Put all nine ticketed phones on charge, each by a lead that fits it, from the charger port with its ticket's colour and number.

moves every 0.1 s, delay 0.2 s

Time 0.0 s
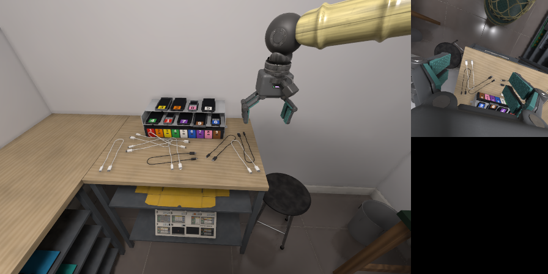C538 R547576373500600500400500502112e633492294 E501538

hold
B503500505
B512500518
R498501502 B522501534
B531501549
B538502559
R498499500 B542503565
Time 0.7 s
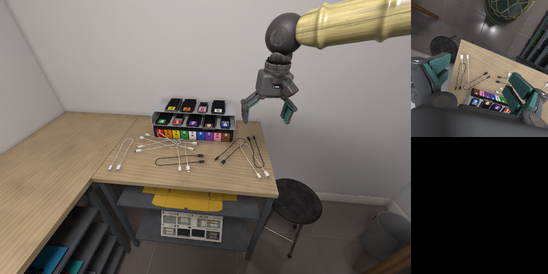C538 R547576373500600500400500502112e632492294 E501538

B543503566
B540502559
B534502550
B525501538
R500498497 B514500521
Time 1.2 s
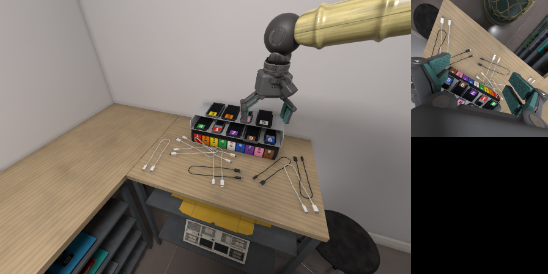C538 R547576373500600499400500502112e633491289 E501538

R501498497
R502498496
hold
hold
hold
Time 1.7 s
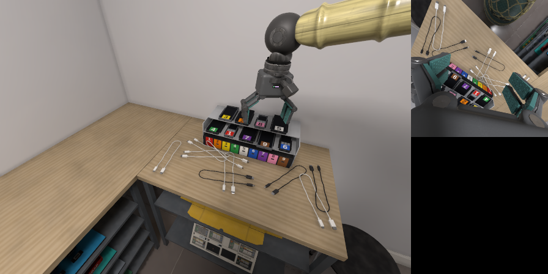C538 R547576373500600500400500502112e632492295 E501538

hold
hold
hold
hold
R511510493500500500460
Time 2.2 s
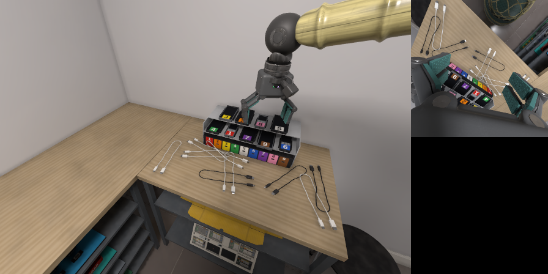C538 R547576373500600500400500502112e632492294 E501538

R523522485500498500460
R534530480500490500460e535525485
R540534478499480500471
R541534479499468500500
R538530482499459499500e541543484
